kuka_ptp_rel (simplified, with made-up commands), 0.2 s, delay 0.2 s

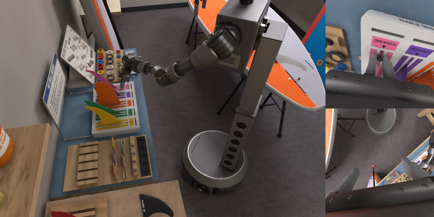R joints 139 18 -89 135 -63 43 -142, 300 -96 508, 0 0 -100, 0 100 0, 110. L joints 40 1 -24 51 8 -77 50, 689 220 44, 28 22 -94, -61 80 0, 16. Torso joints 926. Base. Camera -126 1166 1105, 32 -60 -73, -89 -46 -1

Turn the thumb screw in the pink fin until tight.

R: PTP_REL {A1 0.02, A2 -0.06, A3 0.04, A4 0.01, A5 0.03, A6 0.00, A7 0.10}
L: PTP_REL {A1 -3.38, A2 0.49, A3 -1.70, A4 6.76, A5 1.44, A6 -3.47, A7 0.56}
L: GRIP(15.5)
